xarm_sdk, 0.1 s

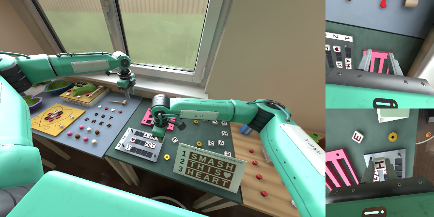R 424 91 105, -1 -1 -100, -100 6 0, 27. L 622 337 183, 0 -1 -100, 100 -8 0, 40. Base. Camera 137 21 585, 71 16 -69, 22 -97 0
right.set_servo_cartesian([423.5, 91.3, 105.1, 179.8, -0.8, -93.3])
right.set_gripper_position(208)
left.set_servo_cartesian([622.5, 336.7, 182.6, 179.8, 0.3, 85.4])
left.set_gripper_position(308)
base.move(0.0, 0.0, 0.0)

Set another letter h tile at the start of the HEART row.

right.set_servo_cartesian([375.8, 133.1, 96.5, 180.0, -0.3, -94.3])
right.set_gripper_position(131)
left.set_servo_cartesian([642.0, 343.2, 191.2, 179.4, 0.0, 85.4])
base.move(-0.1, -0.1, 0.0)
